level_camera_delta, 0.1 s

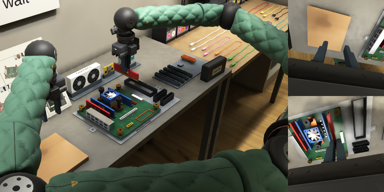R -51 666 1150, 1 100 0, 65 0 76, 5. L -274 649 818, 1 100 0, 65 -1 76, 42. Camera 823, 2 57 82, 100 -3 0

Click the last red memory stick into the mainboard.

R491548493500500501495 L500500501
